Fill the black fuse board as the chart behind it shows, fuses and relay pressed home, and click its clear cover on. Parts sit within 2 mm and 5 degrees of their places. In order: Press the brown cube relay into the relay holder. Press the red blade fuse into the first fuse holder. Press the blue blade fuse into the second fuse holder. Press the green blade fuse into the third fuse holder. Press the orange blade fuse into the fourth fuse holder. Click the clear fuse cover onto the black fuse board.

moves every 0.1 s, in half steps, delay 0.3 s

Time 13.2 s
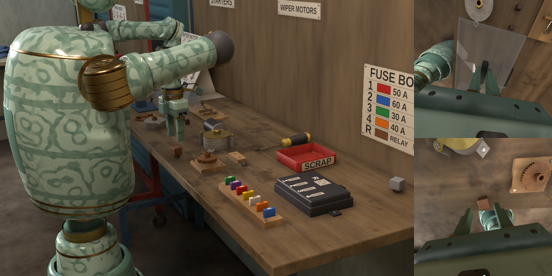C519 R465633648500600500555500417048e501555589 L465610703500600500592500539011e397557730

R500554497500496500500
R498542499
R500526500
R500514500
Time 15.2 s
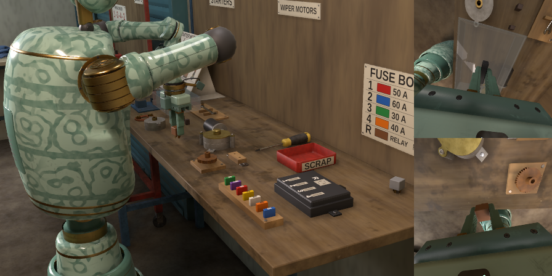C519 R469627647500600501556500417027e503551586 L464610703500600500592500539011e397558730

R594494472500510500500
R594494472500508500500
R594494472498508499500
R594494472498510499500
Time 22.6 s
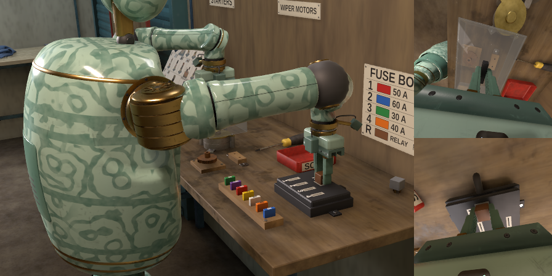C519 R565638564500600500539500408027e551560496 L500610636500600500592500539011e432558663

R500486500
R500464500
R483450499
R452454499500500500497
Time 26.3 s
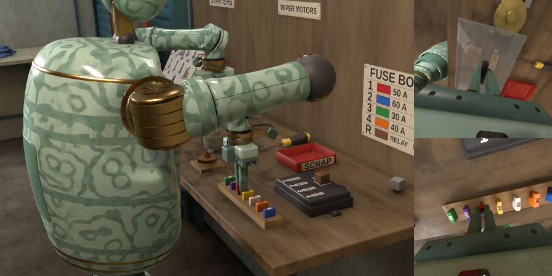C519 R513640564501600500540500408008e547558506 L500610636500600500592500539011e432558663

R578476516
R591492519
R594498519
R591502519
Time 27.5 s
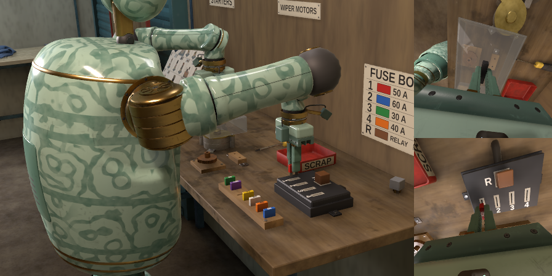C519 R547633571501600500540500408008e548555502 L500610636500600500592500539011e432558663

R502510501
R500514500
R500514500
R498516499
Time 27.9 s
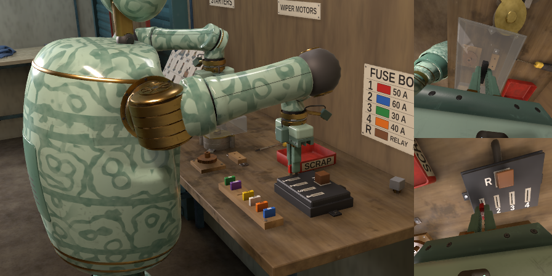C519 R548633571501600500540500408008e548555502 L500610636500600500592500539011e432558663

R498518499
R498526499
R498528499499500502500
R498530499
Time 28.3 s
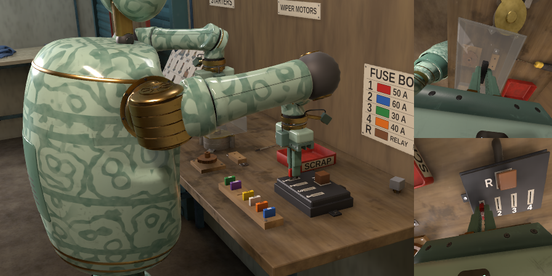C519 R548636571501600500540500408008e548557503 L500610636500600500592500539011e432558663

R498532499
R498528499
R498526499
R498518499
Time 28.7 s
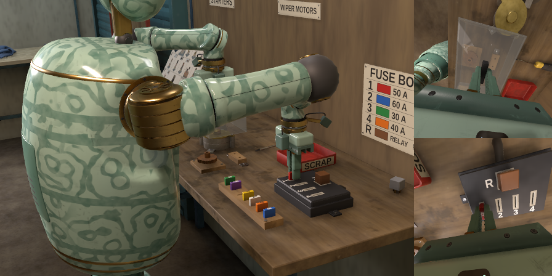C519 R548638571501600500540500408008e548558503 L499610636500600500592500539011e432558663

R498508499
R498500499
R498496499
R498494499
hold
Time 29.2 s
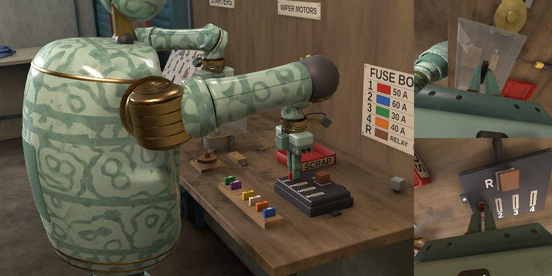C519 R548638571501600500540500408008e548558503 L500611636500600500592500539011e432558663

hold
R498494499499500502516
hold
hold
R498500499500500500500
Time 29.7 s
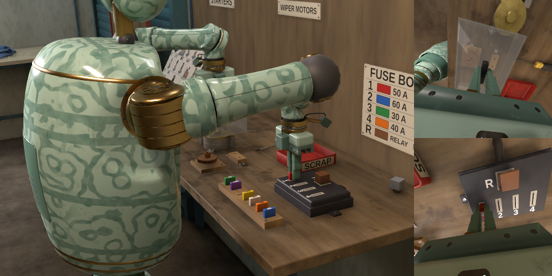C519 R548638571501600500540500408008e548558503 L500610636500600500592500539011e432558663

R498488499
R498462496
R488452477
R471466444e515476445
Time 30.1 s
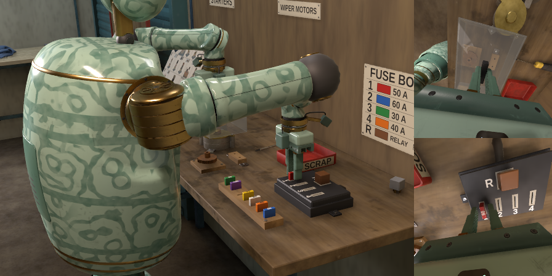C519 R548637571500600500540500408024e548558503 L500610636500600500592500539011e432558663

R459482418
R454492409
R451498406
R451500406
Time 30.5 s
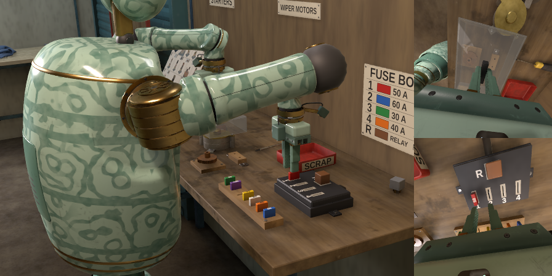C519 R544629563501600500540500408024e550552496 L500610636500600500592500539011e432558663

R452506408
R454514409
R462526427
R478538458
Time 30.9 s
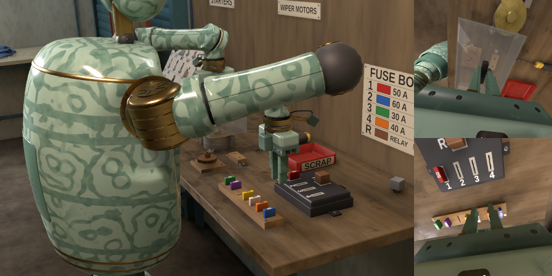C519 R534629543501600501540500408024e552549480 L500610636500600500592500539011e432558663

R490536484499500502500
R497518495
hold
R498500499
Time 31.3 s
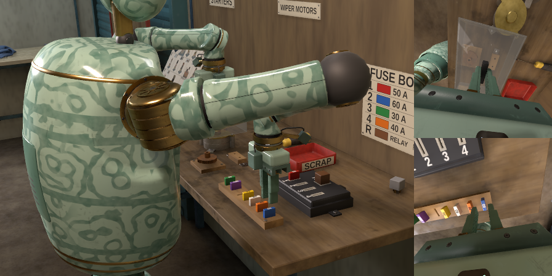C519 R528635531501600500540500408024e553551469 L500610636500600500592500539011e432558663

hold
R500508500
R500522500
R498530499
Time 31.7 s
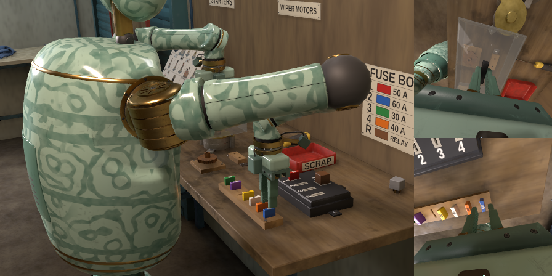C519 R527637530501600500540500408024e553553469 L500610636500600500592500539011e432558663

R498526499
R500518500
R500512500
R498506499
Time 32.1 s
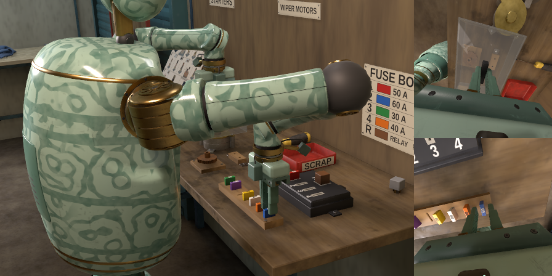C519 R527642530500600500540500408024e553555470 L500610636500600500592500539011e432558663

hold
hold
R500500500501500498476
hold
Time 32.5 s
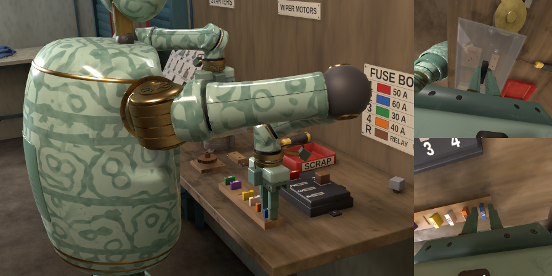C519 R527644530501600500540500408024e554557471 L500610636500600500592500539011e432558663

R498498499500500500500
hold
R500494500
R500474500
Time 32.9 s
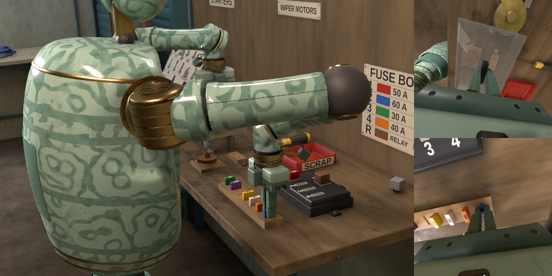C519 R528644531501600500540500408008e554557471 L500610636500600500592500539011e432558663

R502450501
R510430513
R522426529
R539450553
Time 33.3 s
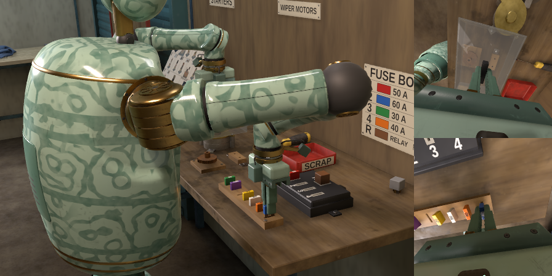C519 R528640531501600500540500408008e553556470 L500610636500600500592500539011e432558663

R553480573
R560496581
R561500583
R561502583
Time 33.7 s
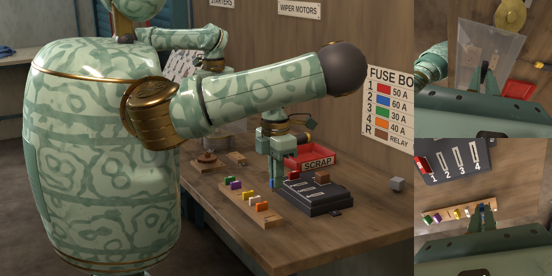C519 R534628539501600500540500408008e552548472 L500610636500600500592500539011e432558663

R556506576
R539522553
R521536528
R508526509
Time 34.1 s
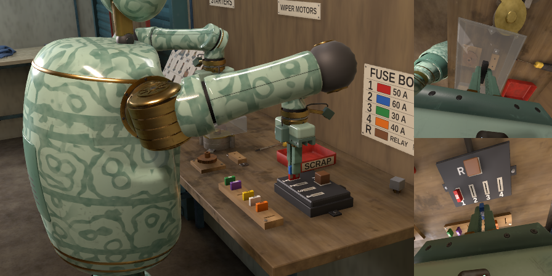C519 R547627557500600500540500408008e551549487 L500610636500600500592500539011e432558663

R502508501
hold
hold
R498508499
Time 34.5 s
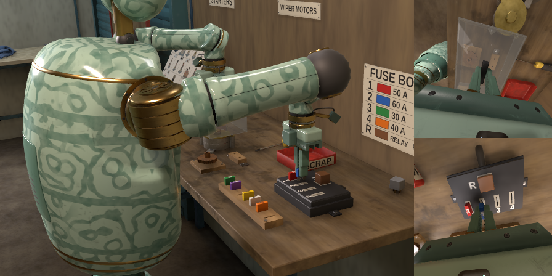C519 R551633563500600500540500408008e551554494 L500610636500600500592500539011e432558663

R500514497
R500514497
R498514499
R498516499
R498520499
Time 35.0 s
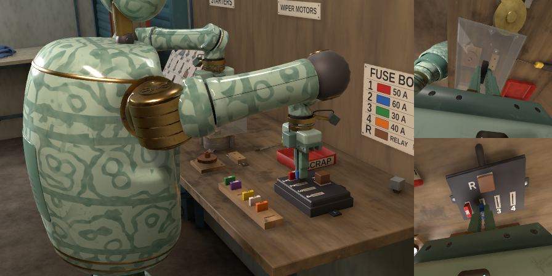C519 R551634563500600500540500408008e551555494 L500610636500600500592500539011e432558663

R498526499
R498528499
R498532499499500502500
R498534499
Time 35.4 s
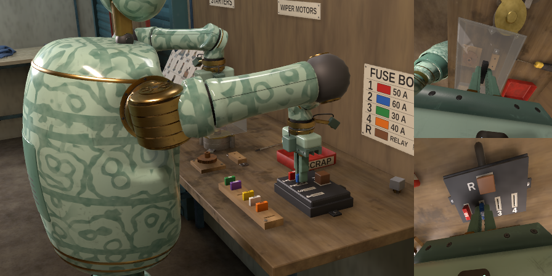C519 R551637563501600501540500408008e551557495 L500610636500600500592500539011e432558663

R498530499
R498526499
R498518499
R498510499
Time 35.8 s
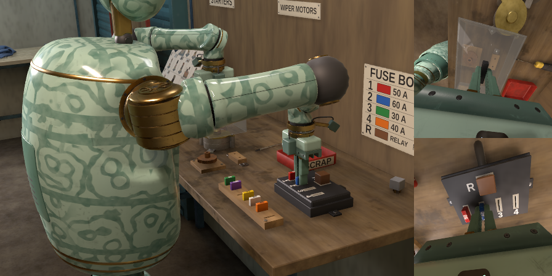C519 R551638563501600500540500408008e551558495 L499610636500600500592500539011e432558663

R498502499
R498496499
hold
R498494499
hold
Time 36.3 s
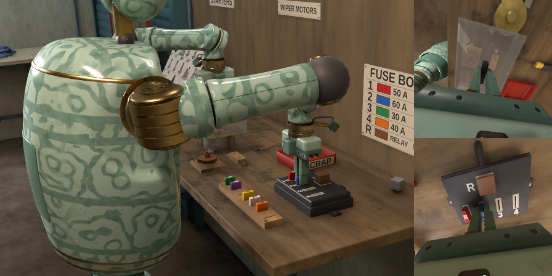C519 R551638563501600500540500408008e551557495 L500611636500600500592500539011e432558663

hold
R498494499499500502516
hold
hold
R498502499500500500500
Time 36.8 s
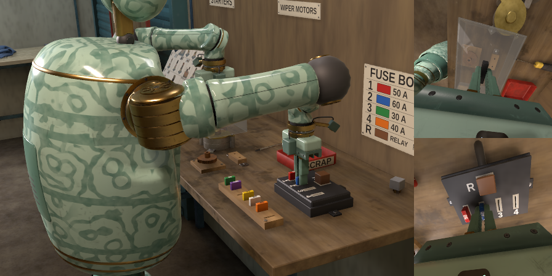C519 R551638563501600500540500408009e551557495 L500610636500600500592500539011e432558663

R498486499
R497460500
R474450509
R437466523
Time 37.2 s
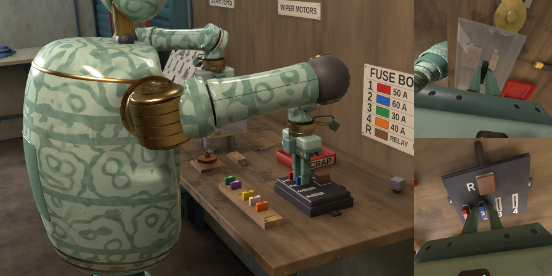C519 R551638563500600500540500408024e551557495 L500610636500600500592500539011e432558663

R411484535
R403494538
R398500537
R398500537
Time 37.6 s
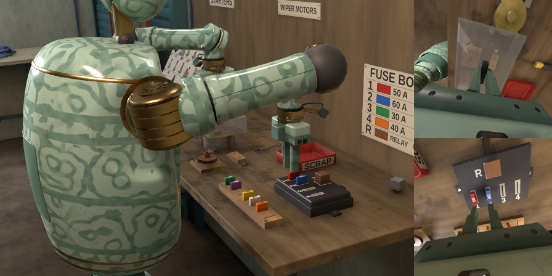C519 R542629566501600500540500408024e550552496 L500610636500600500592500539011e432558663

R401504537
R404512537
R422524528
R453538515
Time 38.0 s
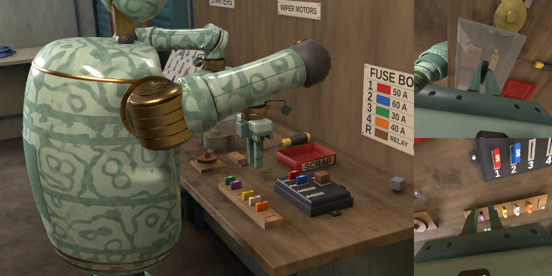C519 R520629575501600500540499408024e545551508 L500610636500600500592500539011e432558663

R481536505
R496518502
R500504500
hold
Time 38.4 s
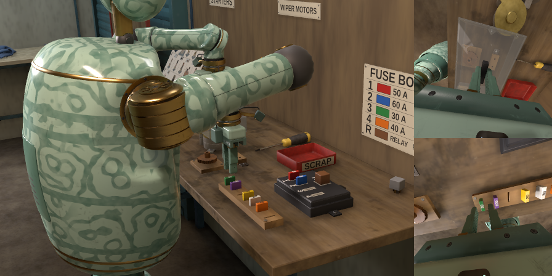C519 R506636580501600499540499408024e539556519 L500610636500600500592500539011e432558663

hold
R500512500
R498526499
R498528499
R498522499
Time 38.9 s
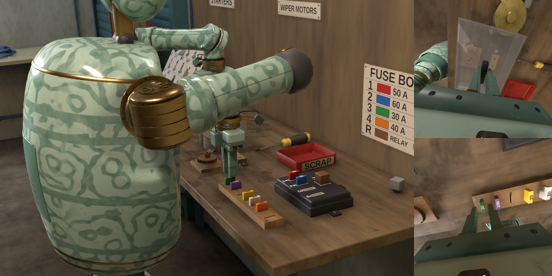C519 R506637580501600500540500408024e539557520 L500610636500600500592500539011e432558663

R498514499
R500508500
R500504500
hold
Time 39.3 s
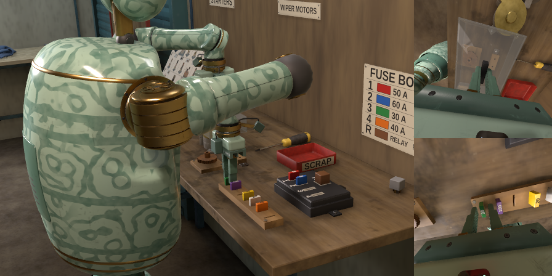C519 R506643580501600500540500408024e538561521 L500610636500600500592500539011e432558663

hold
R498498499500500500476
hold
hold
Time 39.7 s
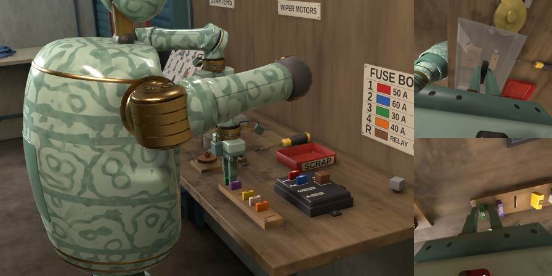C519 R506644580501600500540500408024e538562521 L500610636500600500592500539011e432558663

hold
R498494499
R500472500
R504446498
R519428490
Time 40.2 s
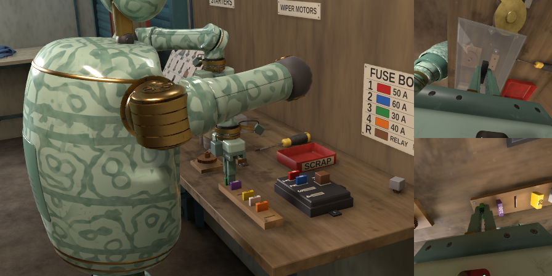C519 R506644580501600500540500408008e538561521 L500610636500600500592500539011e432558663

R538428477
R564452465
R585482454
R594498451
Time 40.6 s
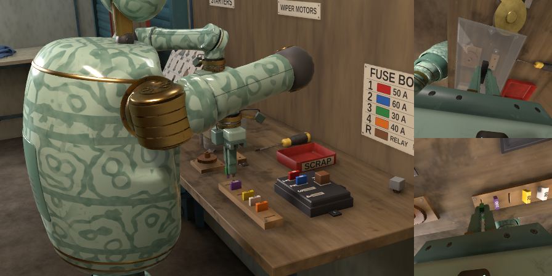C519 R508634579501600500540500408008e539555518 L500610636500600500592500539011e432558663

R595500449
R593498448
R593500448
R594502451
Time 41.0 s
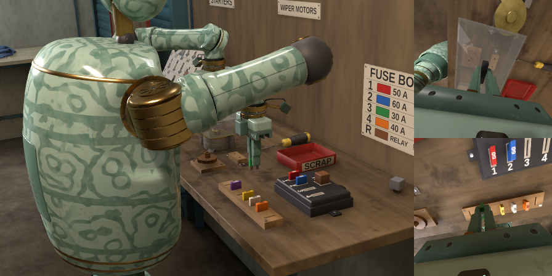C519 R525628570500600500540500408008e546550505 L500610636500600500592500539011e432558663

R588506454
R562520466
R532534480
R511526493
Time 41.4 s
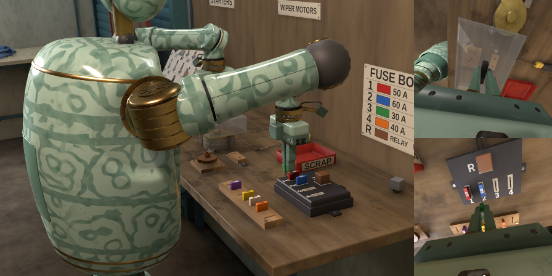C519 R545628559500600500540500408008e551549491 L500610636500600500592500539011e432558663

R501510498
hold
hold
R500502500
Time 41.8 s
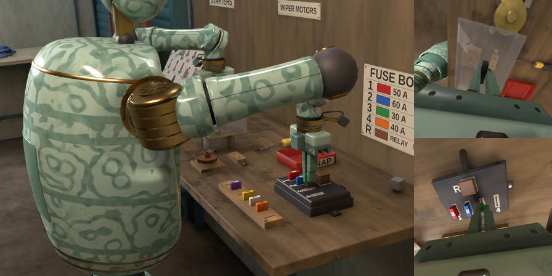C519 R555633555500600500540500408008e552552486 L500610636500600500592500539011e432558663

R499506502
R499510502
R498512499
R498516499
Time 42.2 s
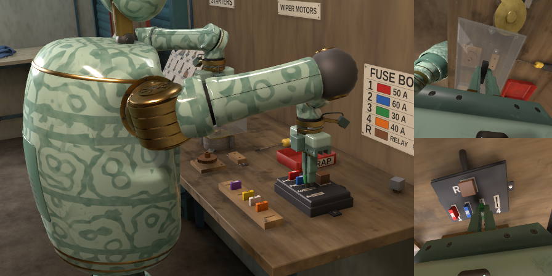C519 R555634555500600500540500408008e552553487 L500610636500600500592500539011e432558663

R498518499
R498522499
R498526499
R498528499
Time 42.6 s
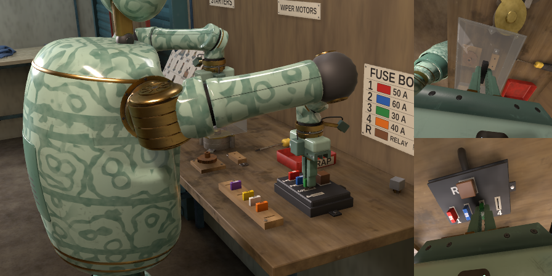C519 R555636555501600500540500408008e552554487 L500610636500600500592500539011e432558663

R498528499
R500526500
hold
R498516499
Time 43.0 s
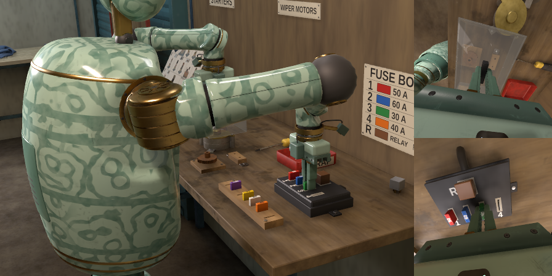C519 R555638555501600500540500408008e552556488 L499610636500600500592500539011e432558663

R498506499
R498500499
R500494500
hold
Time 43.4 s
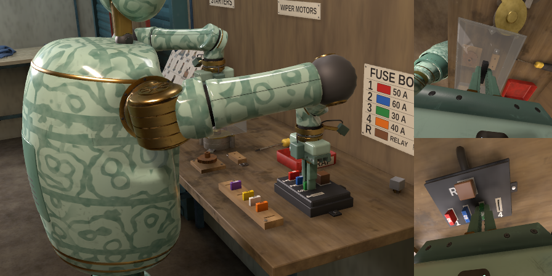C519 R555638555501600500540500408008e552556488 L500611636500600500592500539011e432558663

hold
R500494500500500500516
hold
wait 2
R497486497
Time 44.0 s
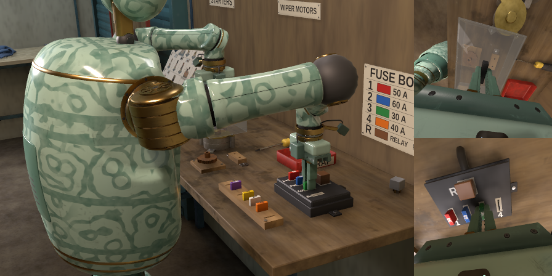C519 R555638555501600500540500408010e552556487 L500610636500600500592500539011e432558663

R496462499
R476452488
R442466470e501478464
R417484456
